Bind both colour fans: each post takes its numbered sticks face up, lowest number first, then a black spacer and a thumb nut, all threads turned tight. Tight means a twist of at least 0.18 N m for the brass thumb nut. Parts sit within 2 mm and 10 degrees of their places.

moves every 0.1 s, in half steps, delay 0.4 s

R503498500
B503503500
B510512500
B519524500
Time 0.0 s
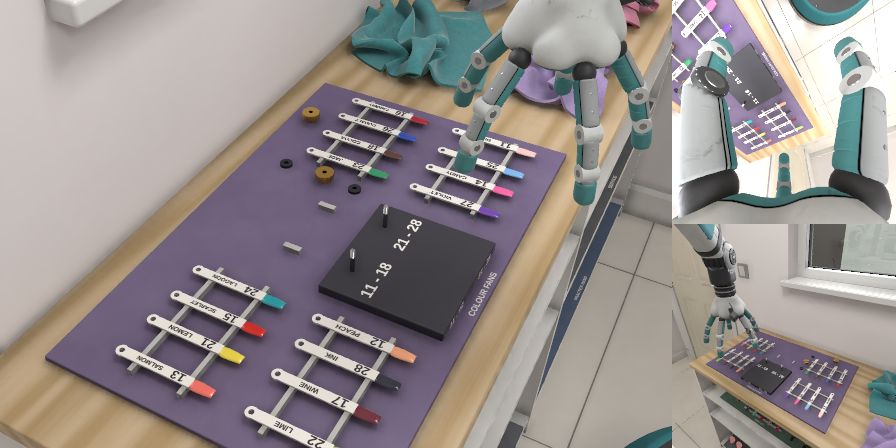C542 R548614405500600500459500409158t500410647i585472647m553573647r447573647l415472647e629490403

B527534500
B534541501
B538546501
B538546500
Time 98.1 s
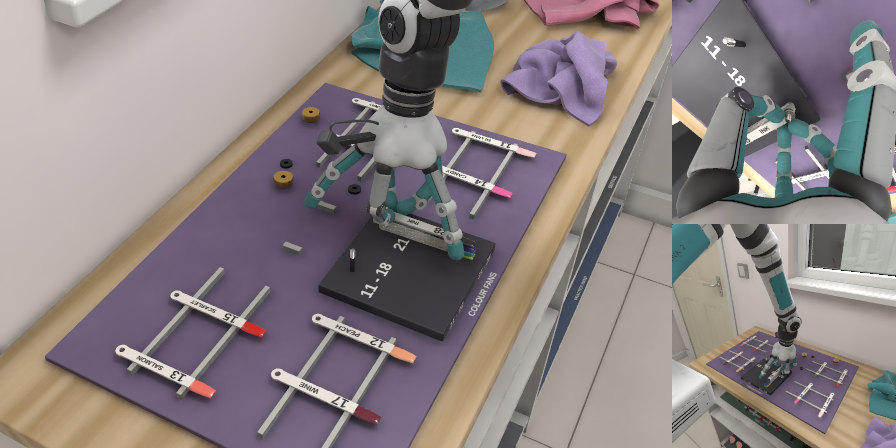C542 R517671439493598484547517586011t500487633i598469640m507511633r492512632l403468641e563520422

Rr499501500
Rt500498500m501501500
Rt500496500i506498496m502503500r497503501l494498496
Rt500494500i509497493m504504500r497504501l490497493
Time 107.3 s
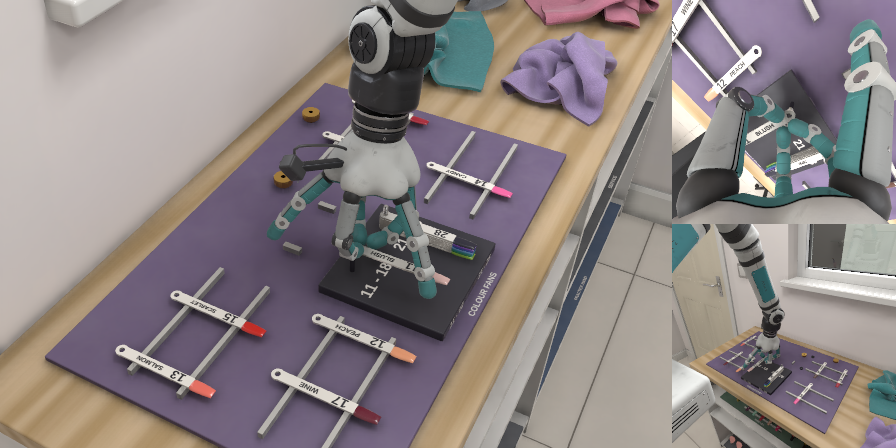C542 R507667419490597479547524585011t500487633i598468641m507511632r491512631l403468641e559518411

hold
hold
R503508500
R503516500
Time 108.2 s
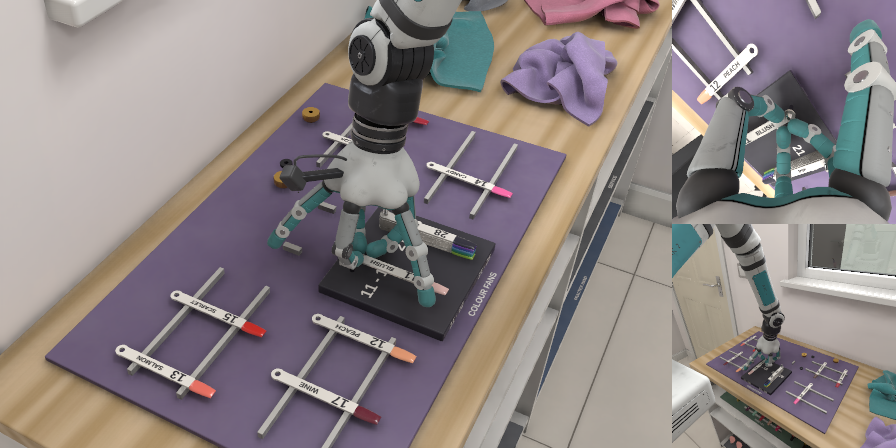C542 R507671419490597479547524585011t500487633i598468641m507510632r491512631l403468641e557520412

R503500500
hold
hold
Rt500503498r500498499
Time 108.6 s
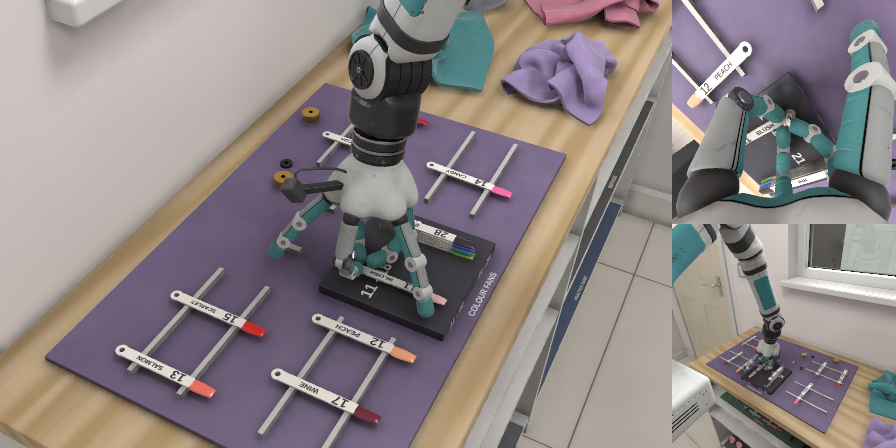C542 R507675419490597479547524585012t500487633i598468641m508511633r490512632l403468641e556523413

Rt500501499m500499500r500499500
Rt500499500m500501500r500501500
Rm501501500r499501500
Rt500499500
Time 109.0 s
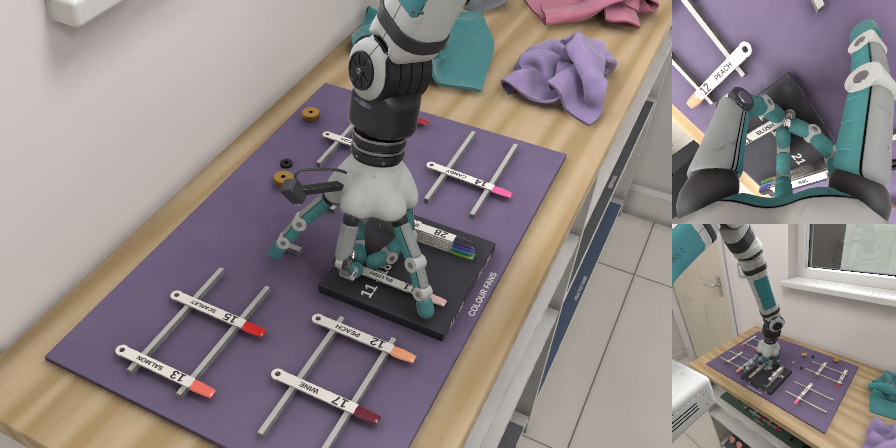C542 R507675419489597479547524585012t500487633i598468641m508511633r490512632l403468641e555523413

Rt500496500i504499497m503503500r498503500l496499497
Rt500494500i509497493m504505500r497505501l490497493
Ri511496492r498504501l489496492
Ri509497493l490496492
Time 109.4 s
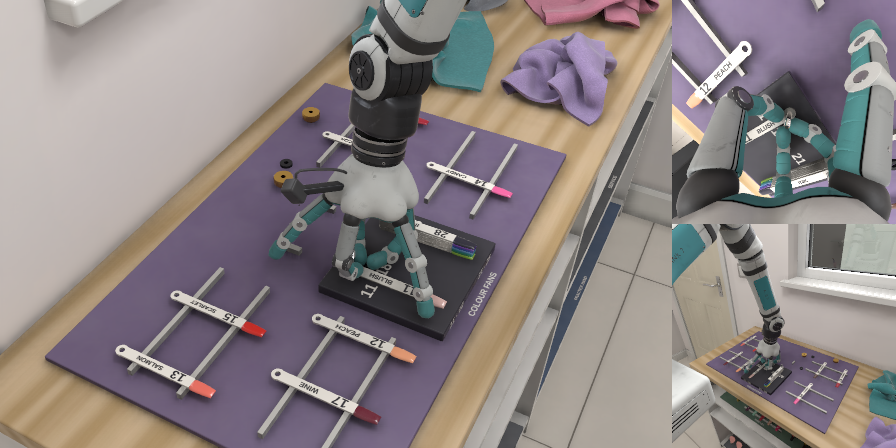C542 R507675419490597479547524585013t500486633i598468641m508511633r490512632l403468641e555523413

Rt500500499i507498495m500501499r501500500l493498494
Rr501499500
Ri504499497l497499498
hold
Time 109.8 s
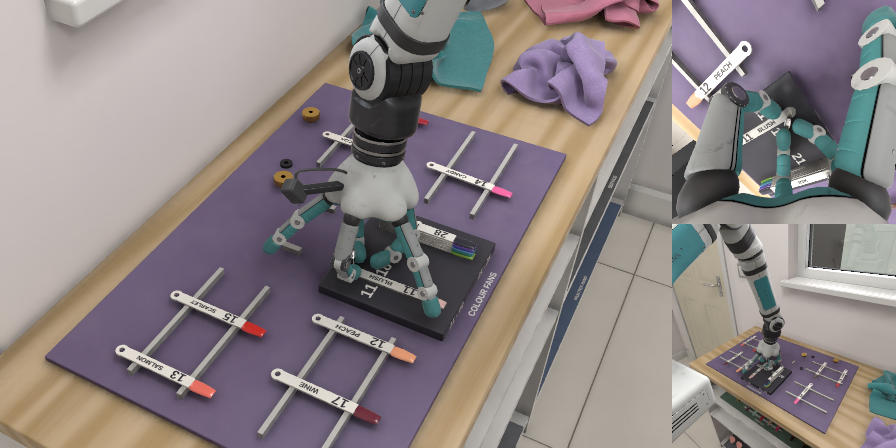C542 R507675419490597479547524585024t500480633i608465634m511516633r487516632l393465634e555523413

hold
R501480502
R500460500502500499500
R498448494506502498500
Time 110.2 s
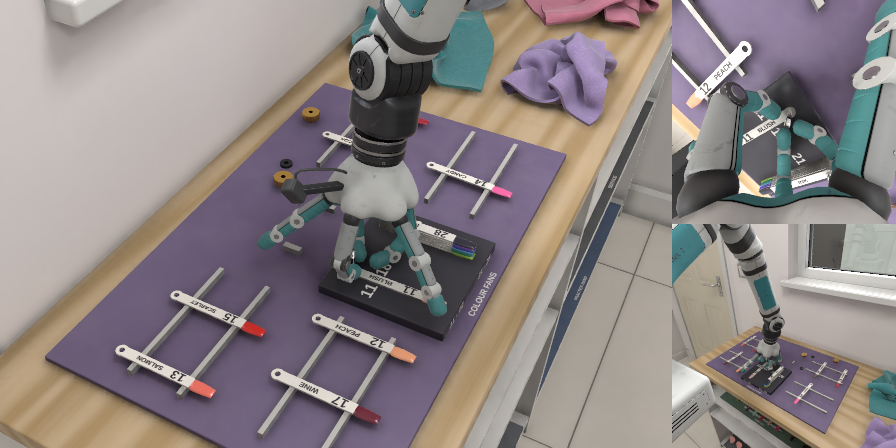C542 R507675419490597479547524585023t500481633i613463629m511516632r488516632l387463629e555523413

R493450482511502494500
R479462458514502492500
R466482435514502492500
R461504426515504493500
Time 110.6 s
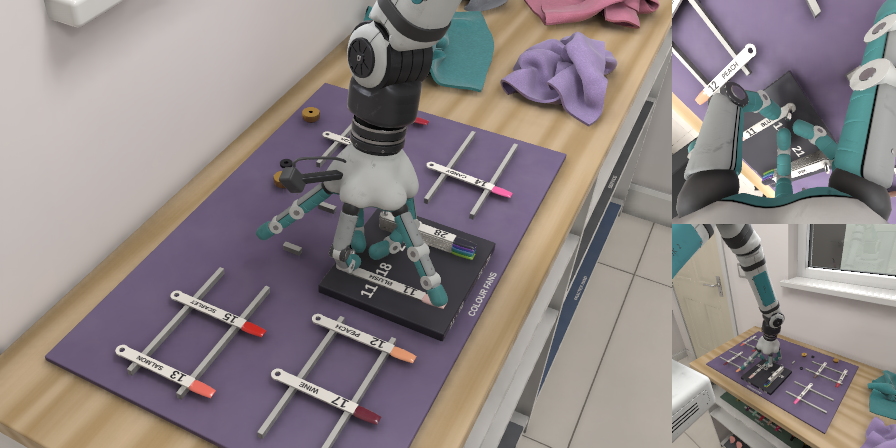C542 R507670419490597480548523585023t500481633i612464630m511516632r488516632l387463629e557520412

R465520431515504493500
R475532453515502493500
R487538477512502493500
R497534493507502497500
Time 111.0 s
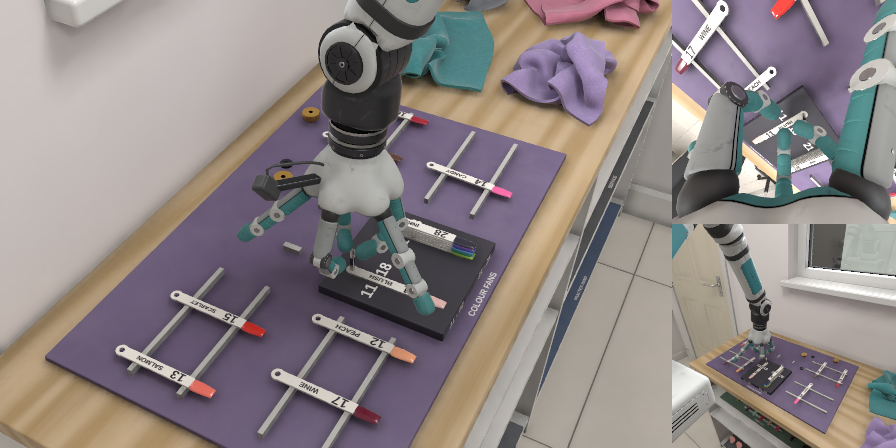C542 R501664409495599489550512586023t500481633i612464630m511516632r488516632l387463629e558515402

R503522498
R503510500500500500500
hold
R501498502
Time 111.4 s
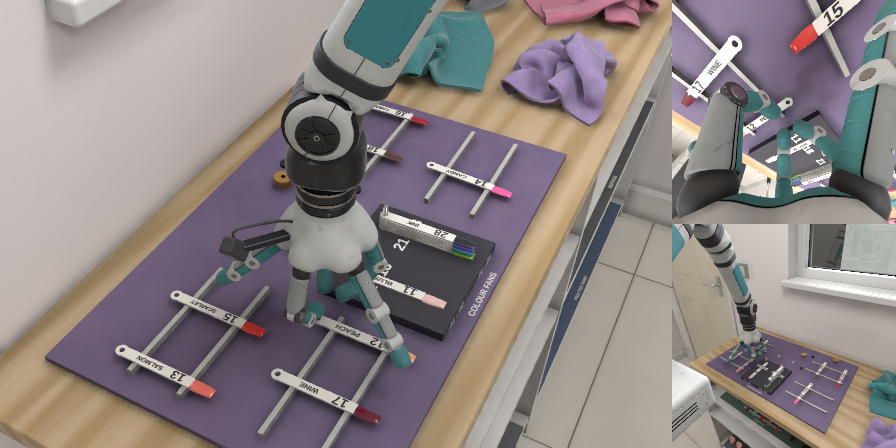C542 R496671401500600500552500585023t500481633i612464630m511516632r488516632l387463629e551521393

hold
hold
hold
hold
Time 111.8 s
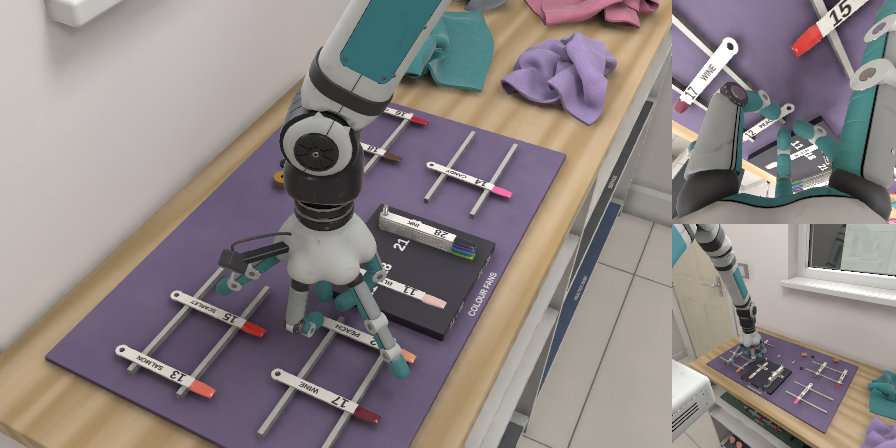C542 R497674401501600500552500585023t500481633i612464630m511516632r488516632l387463629e549524393

R503512500
R503524500
R503526500
R503516500
R503506500
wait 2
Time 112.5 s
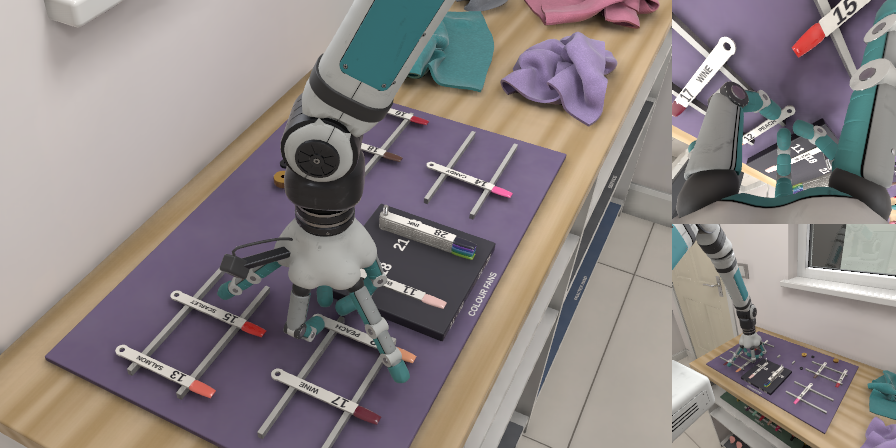C542 R497676401501600500552500585023t500481633i612464630m511516632r488516632l387463629e548526393

Rt500503500m499497500r501499501
Rt500505500m498496500r502497501
hold
Rt500505500m497496500
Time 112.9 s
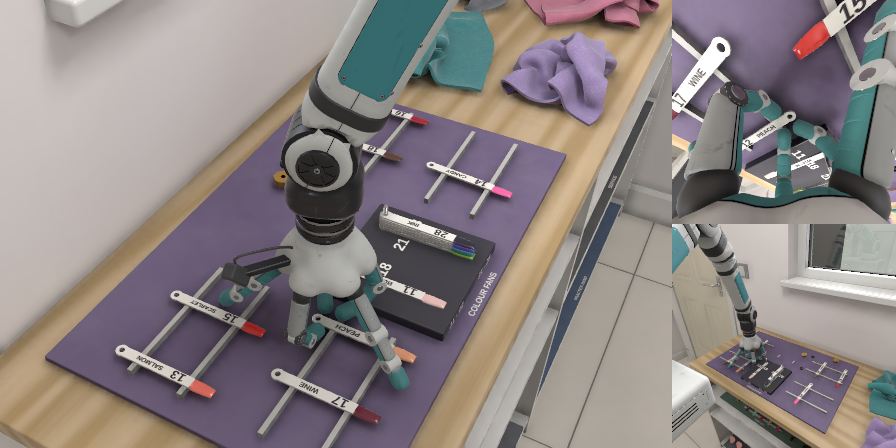C542 R497678401501600500552500585022t500481633i612464630m511516632r489515631l387463629e547527393

Rt500505500m497496500r502498502
Rt500499500m497496500r499501502
Rt500501499m499499499r499501501
Rt500503497i498500501m499498497r500499499l503501502
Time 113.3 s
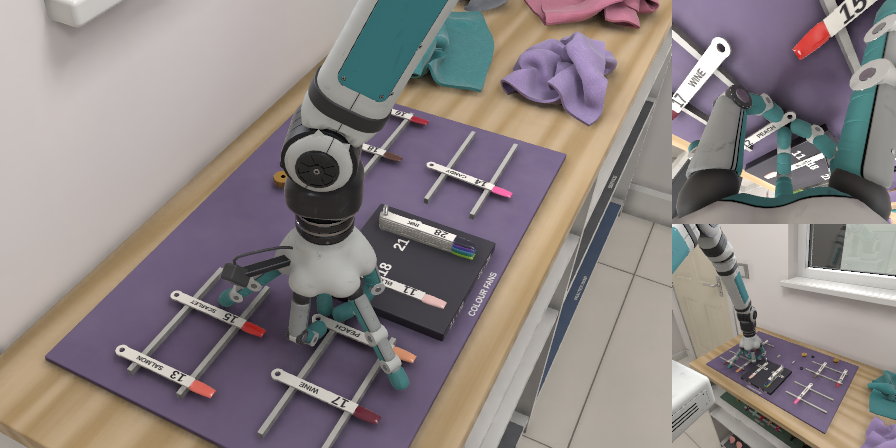C542 R497678401501600500552499585014t500485633i612464630m509513632r491513631l387463629e547527393

R503500500i496501504l505502504
R503492500i495502504l506502505
R502476503498500501500i497501503l506502505
R504452505495498504500i497501502l506502505
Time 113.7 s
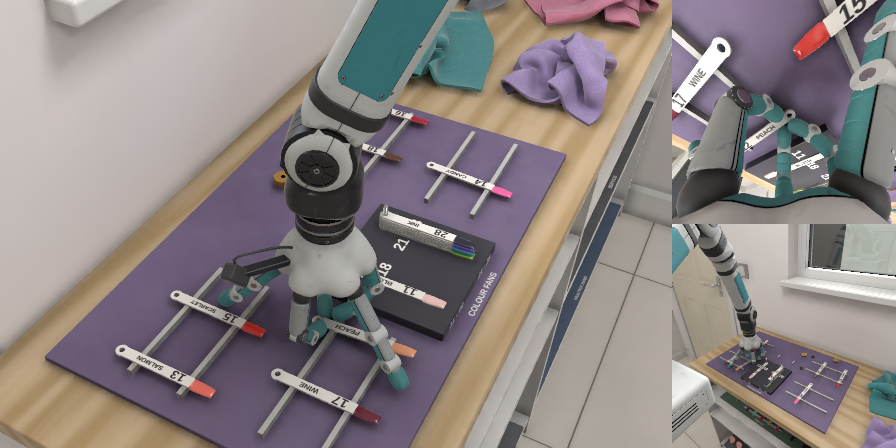C542 R497678401501600500552499585012t500486633i612464630m507511633r491513631l387463629e547527393

R511438514494496505500i495501503r501498499l506502505
R519436531494496505500i496501503l506502504
R530452550493498503500i495502503
R538472567493496503500t500502499i495502503
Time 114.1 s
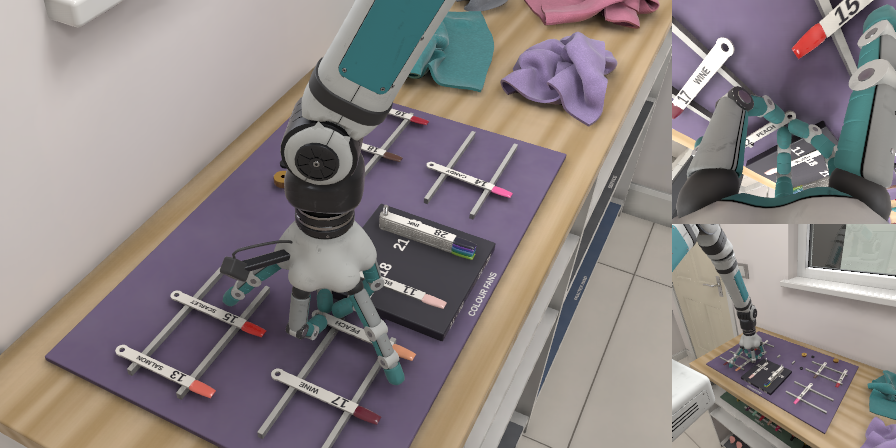C542 R497675401500600499552500585012t500487632i606466635m507511632r491513631l394466635e548526393

R538490567493496503500i497501502m500498499l502501501
R531500555493496503500i498501501
R522506537494498502500
R513508520
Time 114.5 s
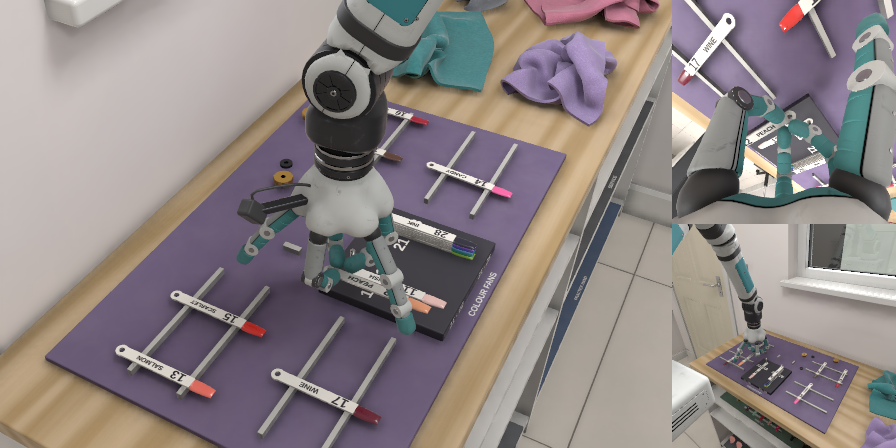C542 R501664409497600494550507586012t500487632i600467639m508511632r491513631l401468640e556516397

R507508509
hold
hold
hold
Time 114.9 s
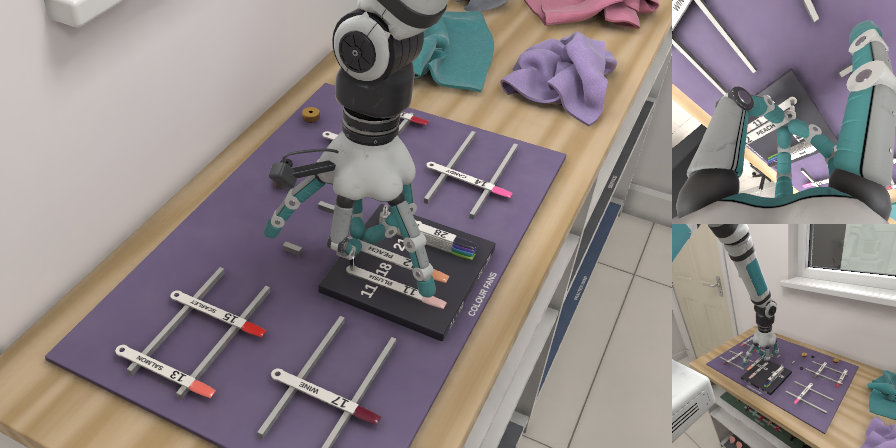C542 R506664419495599489548512587011t500487633i597469641m508511632r492512631l402468640e559515406

hold
hold
hold
hold
hold
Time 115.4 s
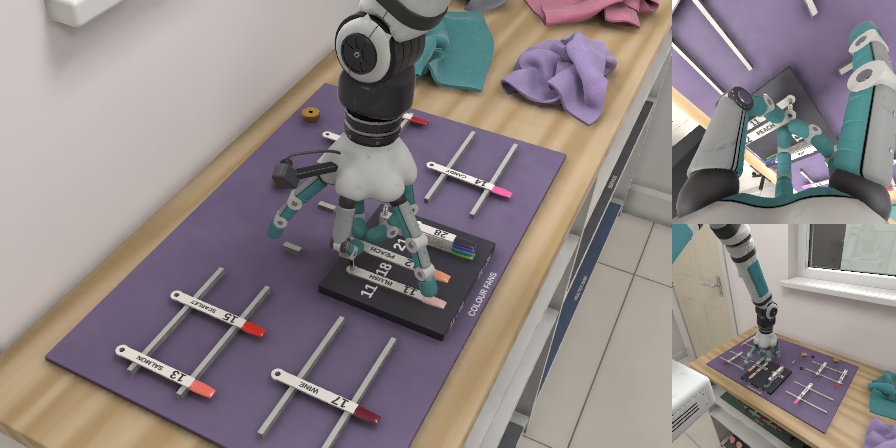C542 R507665419495599490548512587011t500487633i597469641m508511632r492512631l402469641e559516407

R512496518t500503498m500499500r500498499
R524494540
R536492561
R540492573
R537492565
R529492549
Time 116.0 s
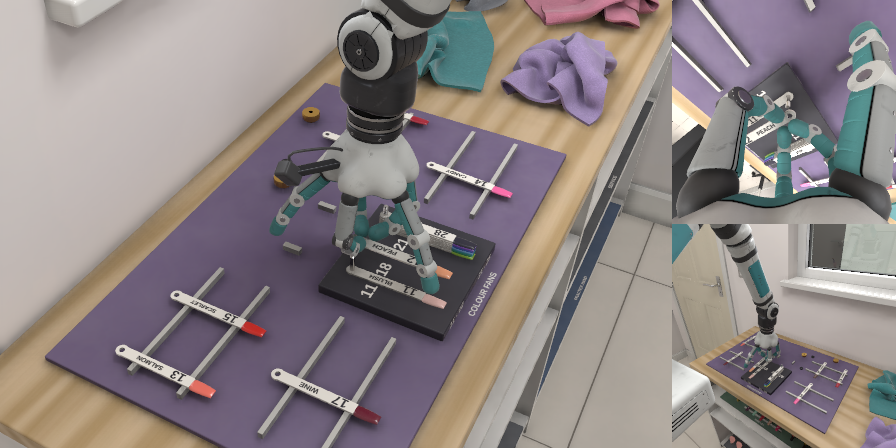C542 R508665422495599490548512587011t500487633i597469641m508511632r492512631l402469641e559515407

R521494532
R515496522
R506498511
hold
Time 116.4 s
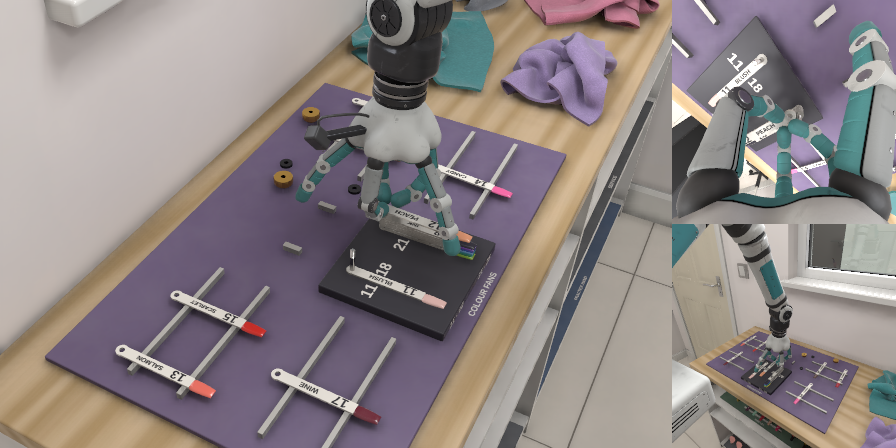C542 R515664435495599489548512587011t500487633i597469641m508511632r491512631l402469641e564514415

hold
R503498500
R503498500
hold
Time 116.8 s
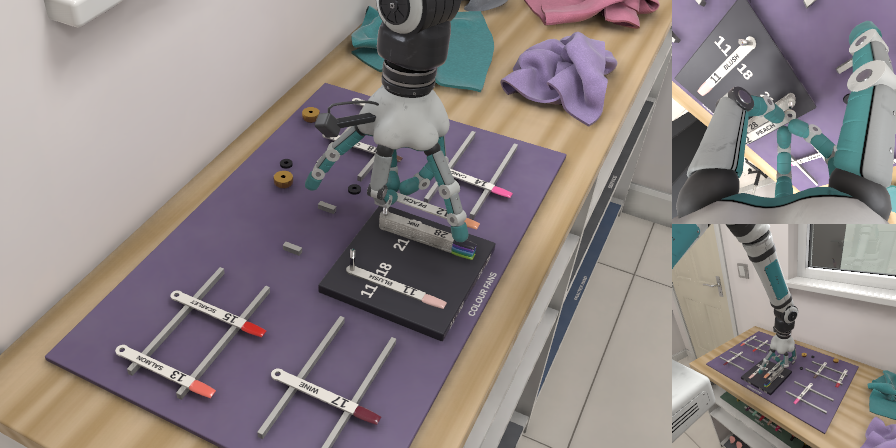C542 R517663439495599489548512587011t500487633i597469641m508511632r491512631l402469641e566514417

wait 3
R491498479497500502500m501499500r500497498
R479498458494500502500
R467500437493500501500
R461502426493500501500
R465504433491500502500
R476508450493500503500
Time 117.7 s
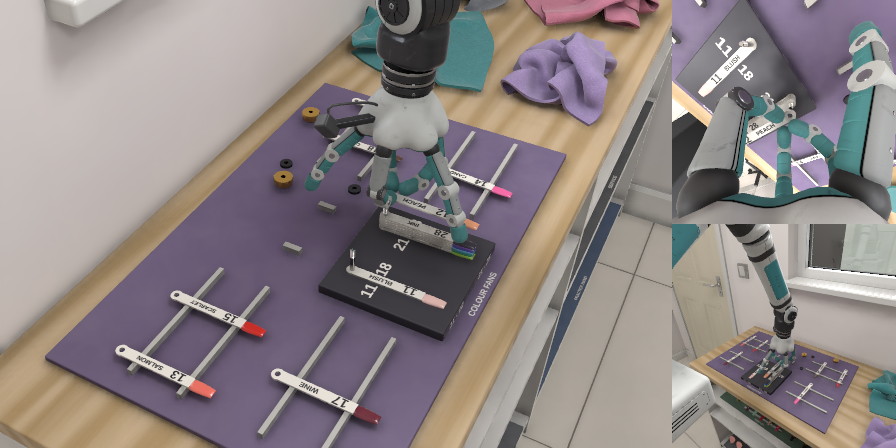C542 R516663436494599488548513587011t500487633i597469641m508511632r491512631l402469641e565514416

R488514472494500502500
R494516487
R499512496
R502508499
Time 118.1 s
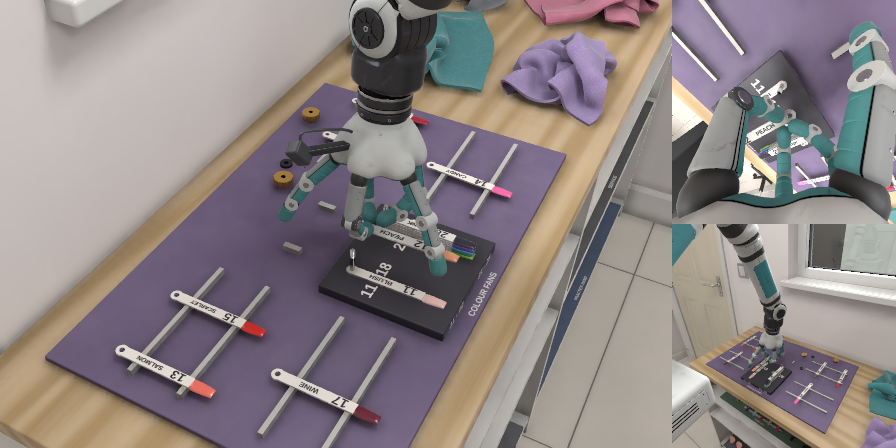C542 R508664422494598483548518586011t500487633i597469641m508511632r491512631l402469641e560516410

R503506500
R501506502
hold
hold
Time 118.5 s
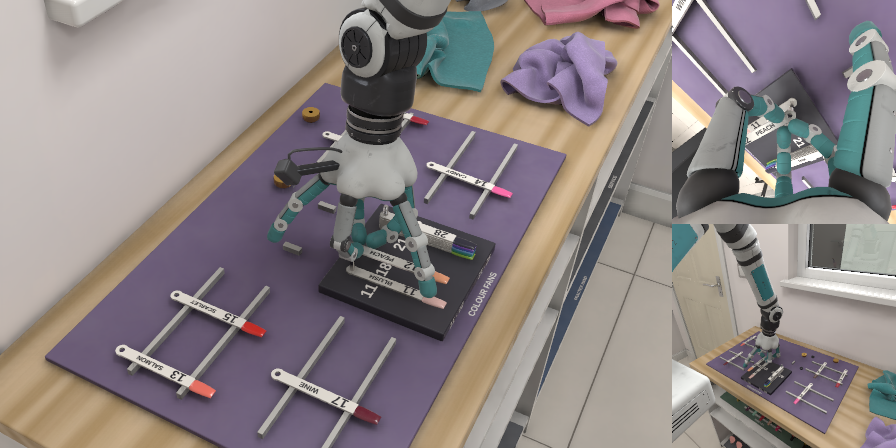C542 R507667419493598481547520586011t500487633i597469641m508511632r491512631l402469641e558518410

R503498500
hold
hold
hold
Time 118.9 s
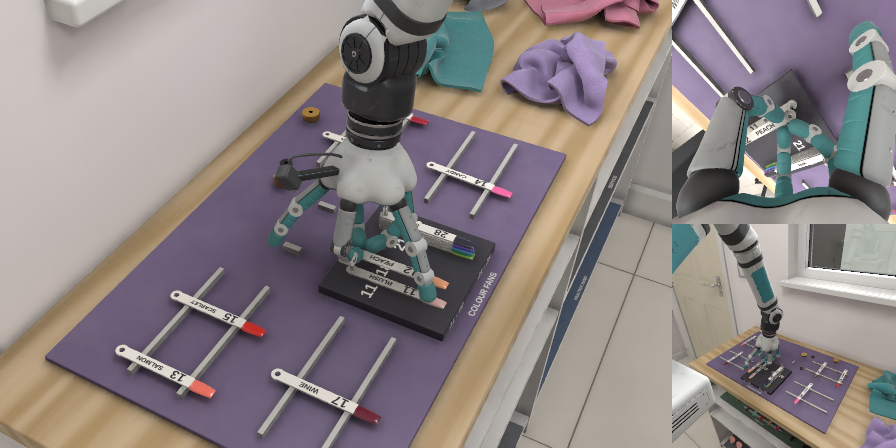C542 R507669419493598481547520586011t500487633i597469641m508511632r491512631l402469641e558519410

R503508500
R503516500
R503524500
R503524500
R503518500
R501510502
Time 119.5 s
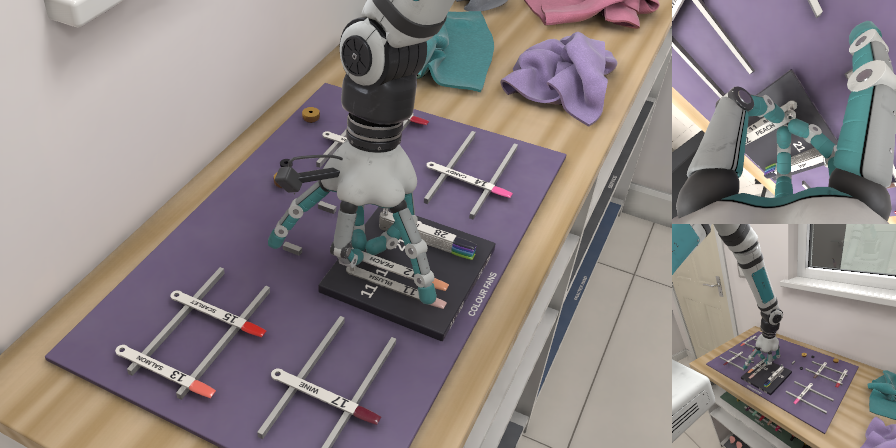C542 R507670419493598481547520586011t500487633i597469641m508511632r491512631l402469641e557519410

R501504502
hold
hold
Rr500498499
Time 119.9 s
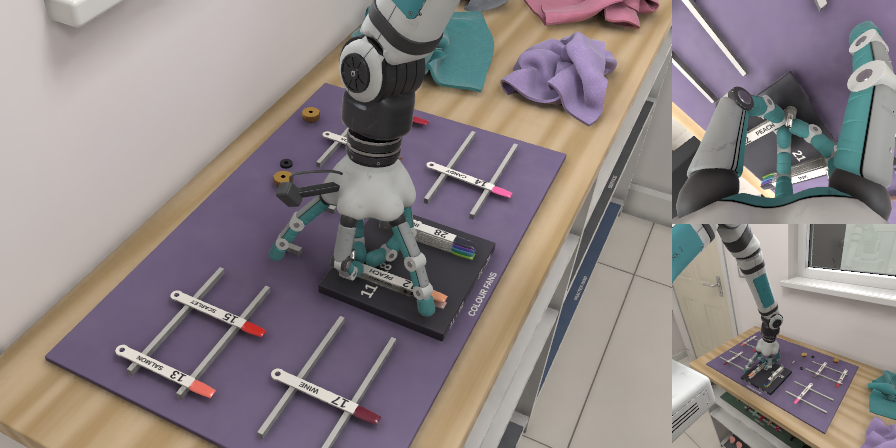C542 R507675419493598481547520586011t500487633i597469641m508511632r491512631l402469641e555523412

Rt500501499r500499500
Rt500499500m500501500r500501500
Rm501501500r499501500
Rt500499500
Rt500497500i502499499m502502500r498502500l498499499
Rt500494500i509497494m503504500r497504501l492497494
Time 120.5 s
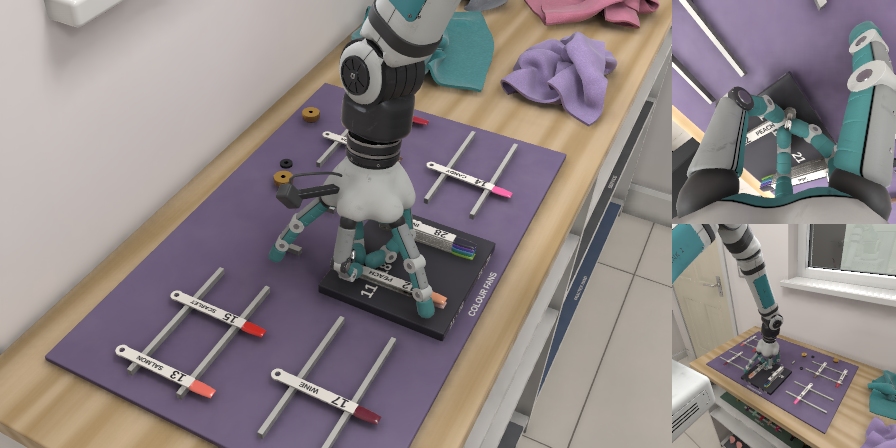C542 R507675419493598481547520586011t500487633i597469641m508511632r491512631l402469641e555523412

Ri512496492l490496493
R503498500t500497500i510497492l490497492
Ri507498494r500500501l492498494
Ri503499497l494498495
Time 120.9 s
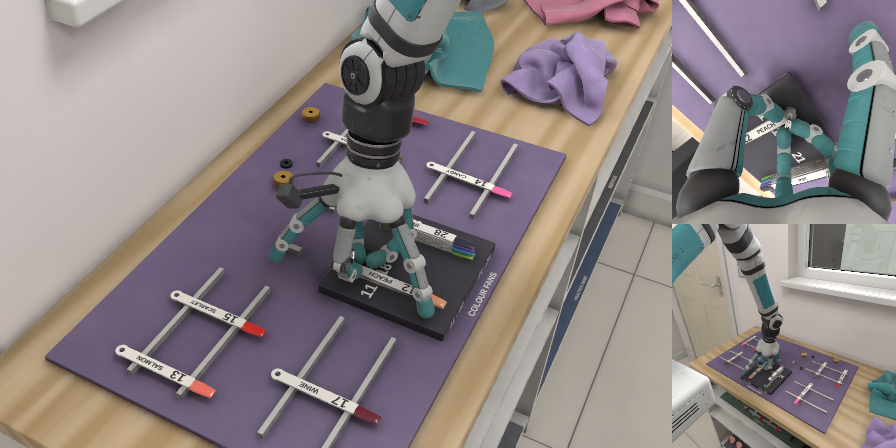C542 R507675419493598481547520586014t500485633i598468640m509512632r491513631l402468640e555523412

Ri502499498
hold
hold
R503478500
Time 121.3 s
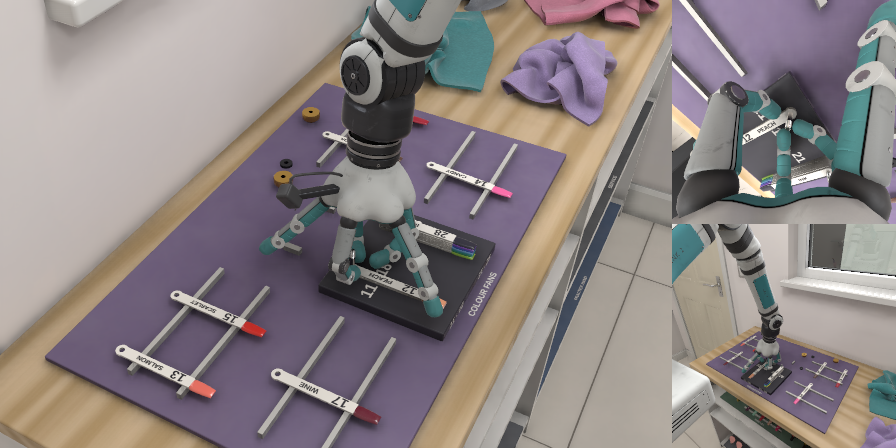C542 R507675419493598481547520586023t500480633i608465633m511515632r488516632l391465632e555523412

R500460500i505498495
R493448498503500500500
R483452491506500498500
R456464477506500498500i503499498
R430480467506500498500
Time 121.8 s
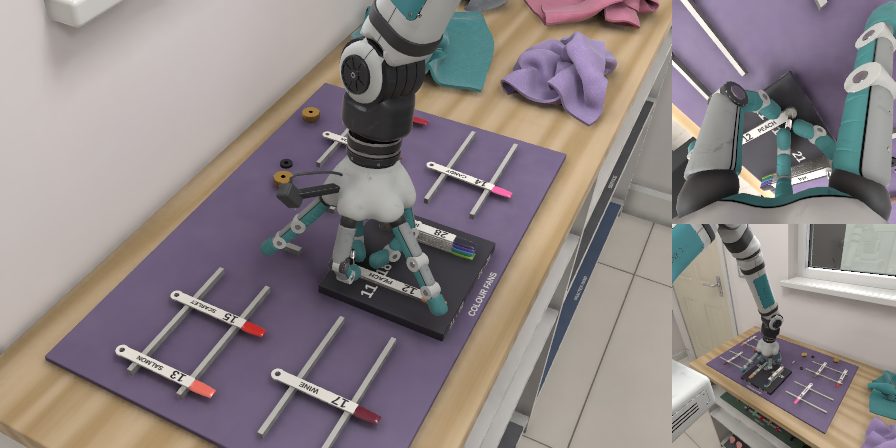C542 R507674419493598481547520586022t500480633i608465634m511515632r489516632l387463629e555522411

R414492459505500496500i503499497
R407496457506500498500
R405498455506500498500
R405498455506500498500
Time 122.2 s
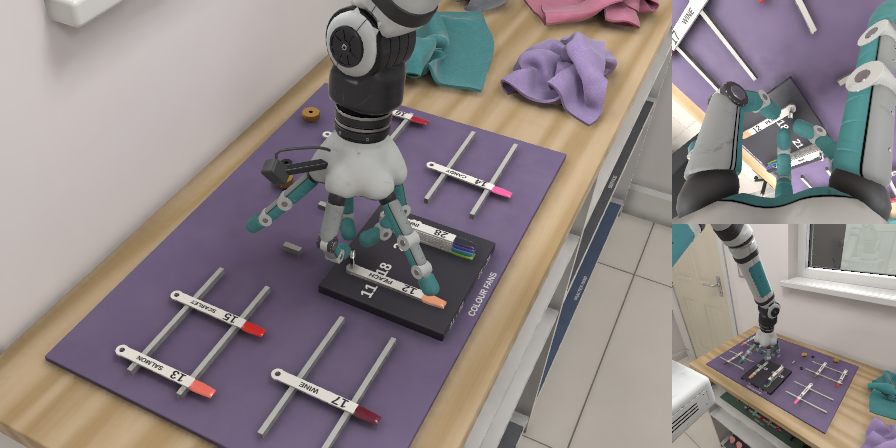C542 R502664417494599484548517586022t500480633i610464632m511515632r489515632l387463629e558517407

R405498455507500499500
R405496455507500499500
R405498455506500498500
R407500457506500498500
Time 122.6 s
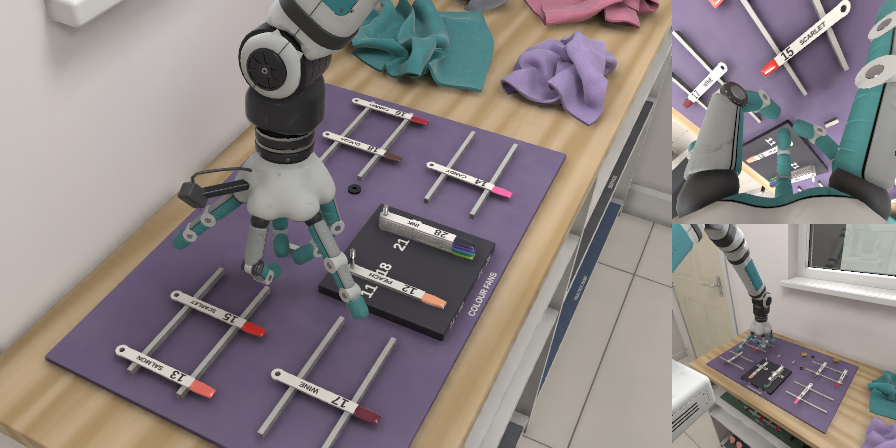C542 R480663407497599489548511587022t500480633i612463630m511515632r489515632l387463629e548527397

R414508459506500501500
R423516464506498501500
R446530474506498501500
R469538484506500501500
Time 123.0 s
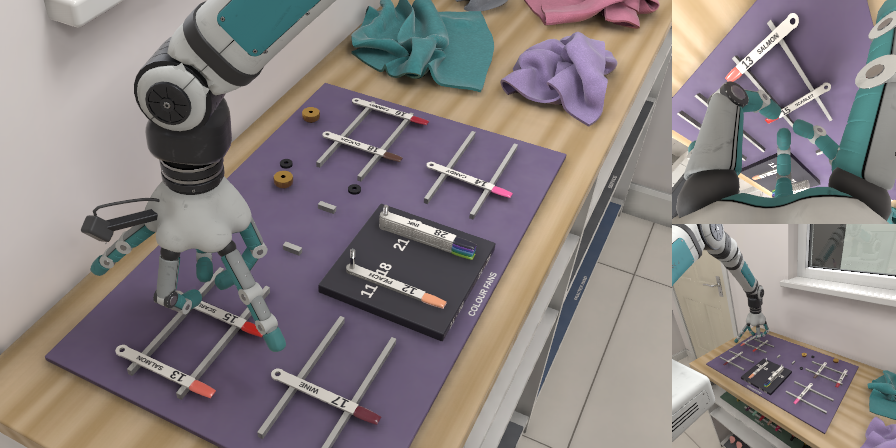C542 R462663398499600494548506587022t500480633i612463629m511515632r489515632l387463629e542537392

R488534494
R497524500
R501512502500500500500
hold
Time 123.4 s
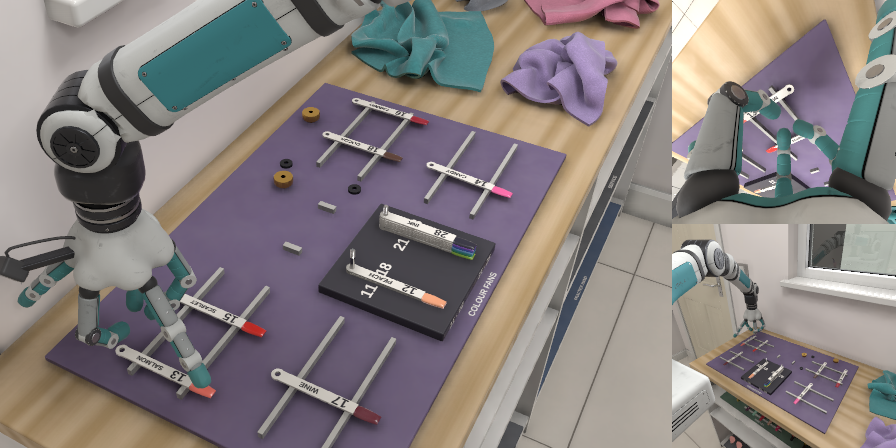C542 R445667390500600498547501588022t500480633i612463629m511515632r489515632l387463629e535556386

hold
hold
hold
hold
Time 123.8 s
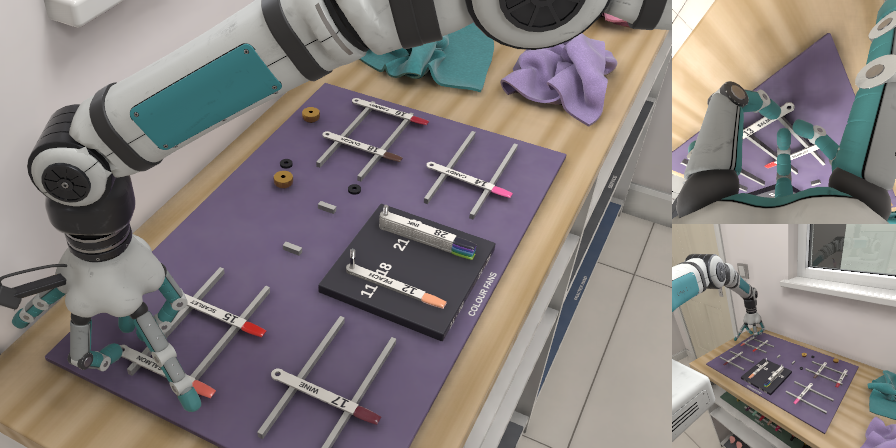C542 R443673390500600500548500588022t500480633i612463629m511515632r489515632l387463629e534564385

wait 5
R503510500
R504524499
R504526499
R503514500
R504504502
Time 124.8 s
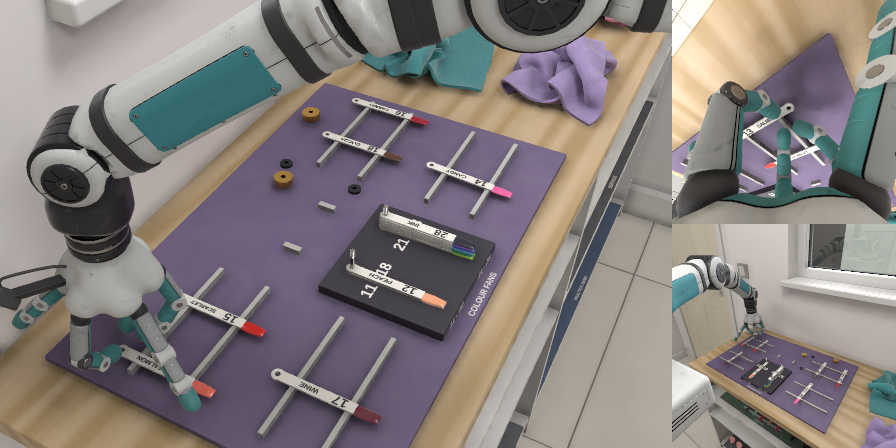C542 R443674390500600500548500588022t500480633i612463629m511515632r489515632l387463629e534564385

R504502502r500501501
hold
hold
Rt500504499m498498500r501499501
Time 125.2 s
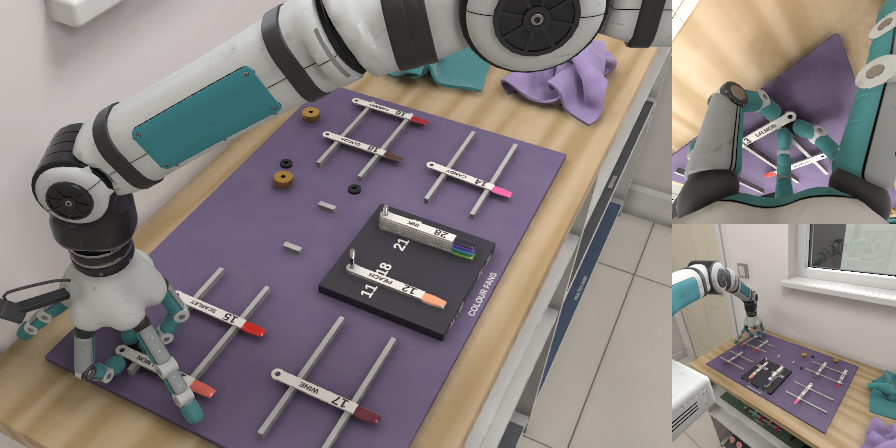C542 R443678389501600500548500588022t500480633i612463629m511515632r489515632l387463629e534568385

Rt500505499m497496500r502497501
Rt500505500
Rt500504500m497496500r502498501
Rt500504500m497496500r502498501
Rt500499500m497496500r499502501
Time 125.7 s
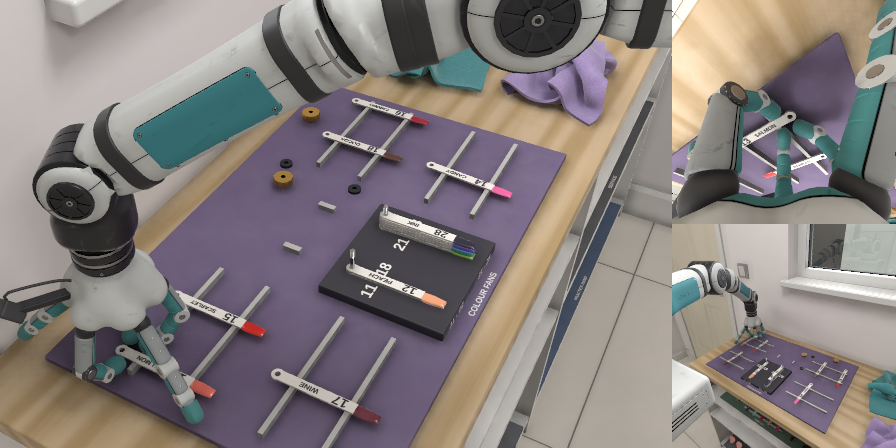C542 R443678389501600500548500588021t500481633i612463629m511515632r489515631l387463629e534568385

Rt500501498i500500501m500499498r500500501l501500501
R503502500t500503497i495502504m499498497r500499499l504502504
R503498500i494502505m500499498l506502505
R503492500t500503499i494502505r500499500l506502505
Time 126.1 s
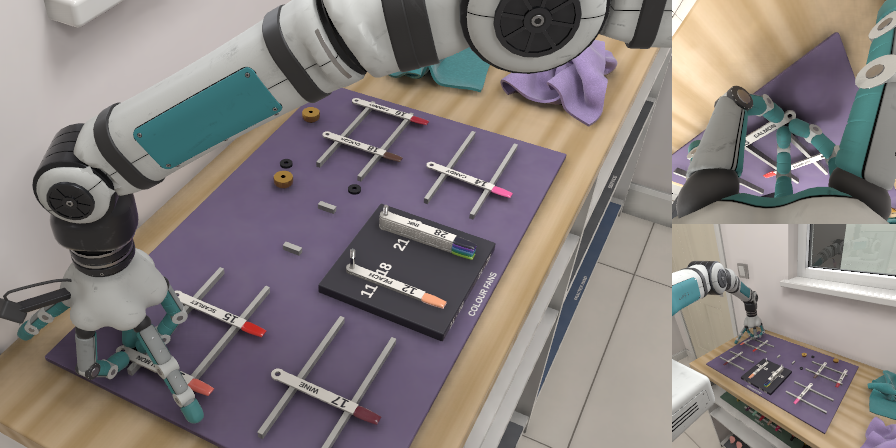C542 R443678390501600500548500588012t500486633i612463629m508511633r491512631l387463629e534568385

R506474501i498501501l505502504
R507448502498500501500i501500499r500498500l506502505
R519434511497500502500l506502505
R542436520495500504500
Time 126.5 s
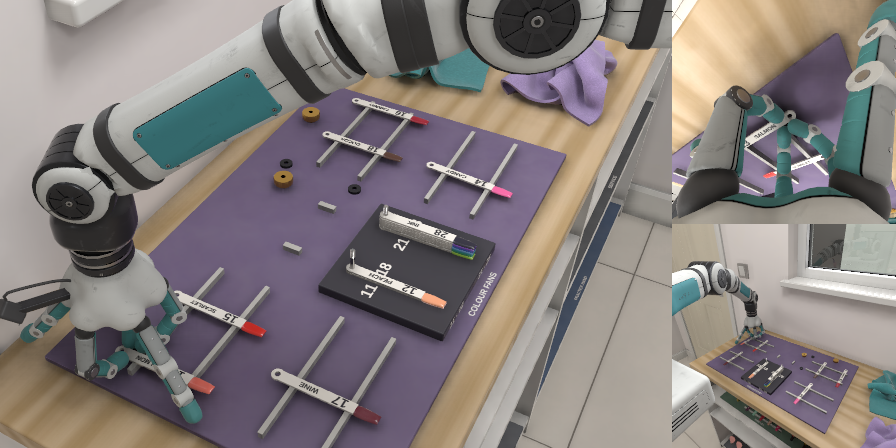C542 R443678390501600500548500588011t500486632i607465634m507511632r491512631l390464632e534569385

R566452532i503499498r501498499l501500500
R585470539496500501500l498499498
R596488543496500501500l498499498
R601496547496500501500r500497498l502501501
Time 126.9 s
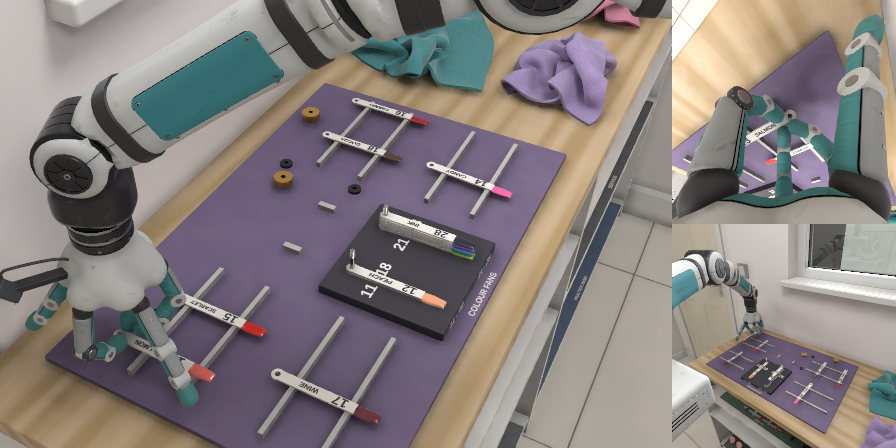C542 R446668391499600499548502588011t500487632i601467639m507511632r491512632l398467638e536552387

R600498545
R599498547497500500500l504501503
R599498547496500501500
R601498547496500501500
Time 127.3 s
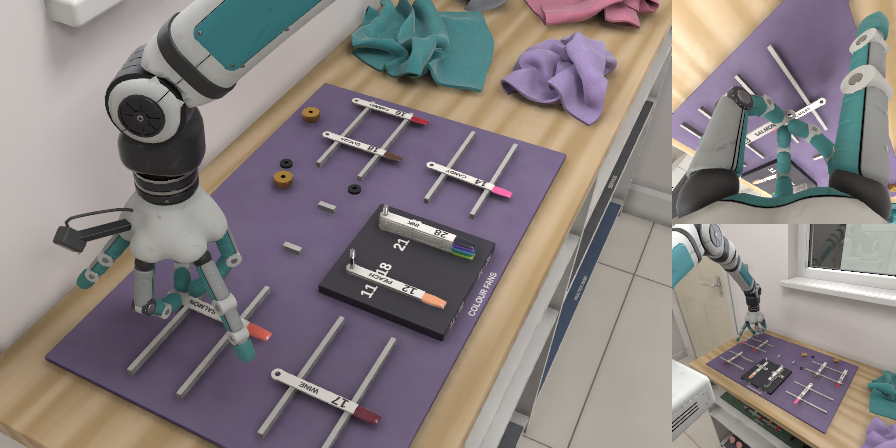C542 R461663398497600496548505588011t500487632i603466638m507511632r492512632l397467638e542536391

R597498545496500501500
R593498543l499500499
R581500538498500501500
R564502528497500502500
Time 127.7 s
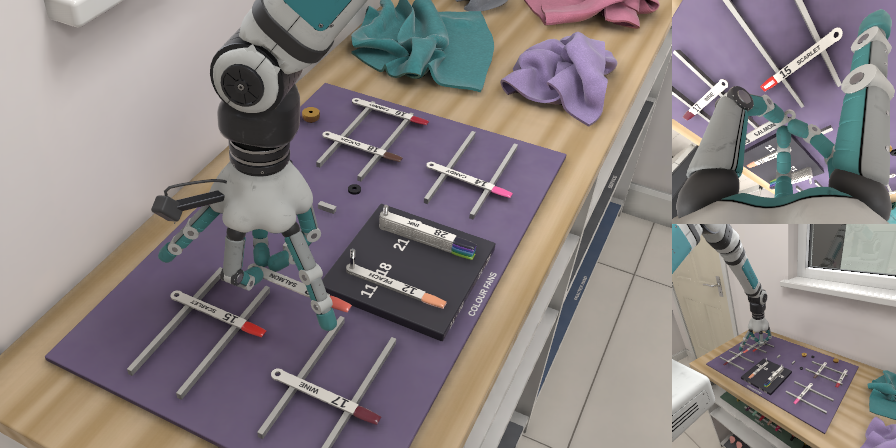C542 R482663408496600493547508588011t500486633i604466637m507510632r491511632l401468640e550524397

R543506519t500503498m501499500l501501501
R524508511
R512508506
hold
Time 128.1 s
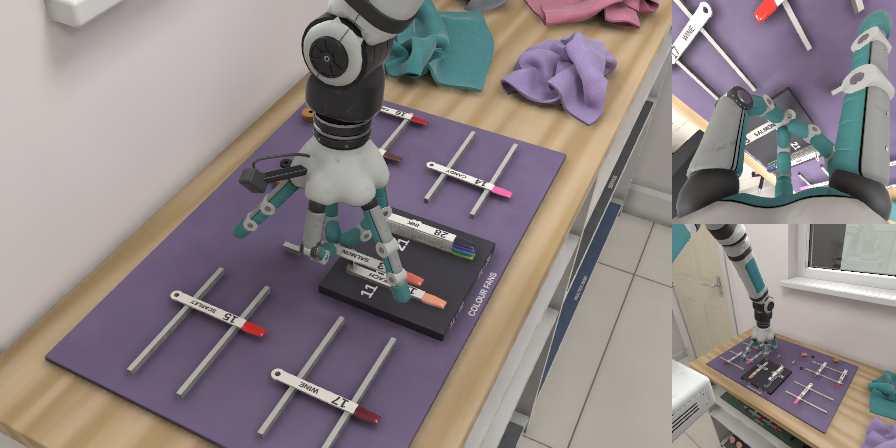C542 R501663417495599491547510587011t500486633i604466637m507510632r491511632l401468640e557516404

Rl499499499
hold
hold
R501502502491500505500l501500500
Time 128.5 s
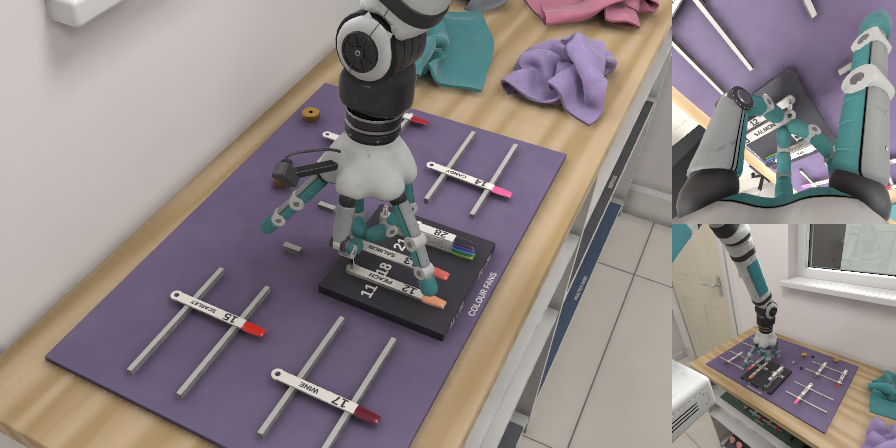C542 R507665419494599490547512587011t500486633i604466637m507510632r491511631l402469641e559515406

R502506503485498507500
R504506505489498506500
R502504503495500504500
R502504499
R502506499
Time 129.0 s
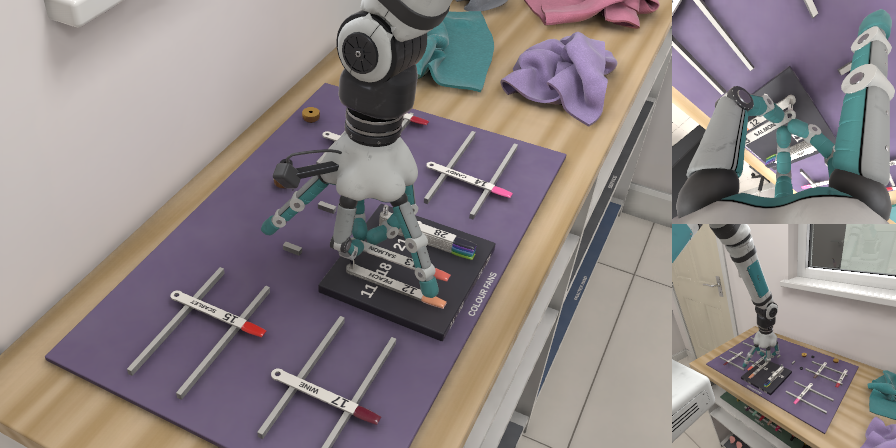C542 R507665419493599488547514587011t500486633i604466637m507510632r491511631l401468640e559516407

R503508500
R503506500
R503504500
hold
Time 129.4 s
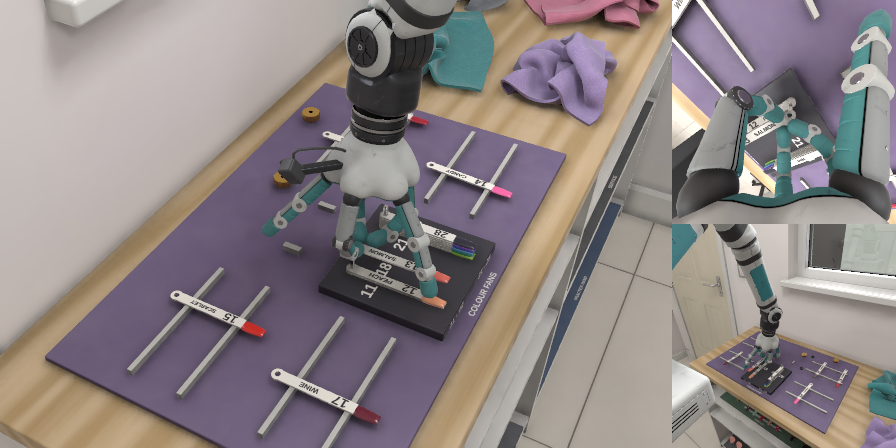C542 R507667420491598483546520586011t500486633i604466637m507510632r491511631l403468641e559517410

hold
Rm501500501
hold
hold
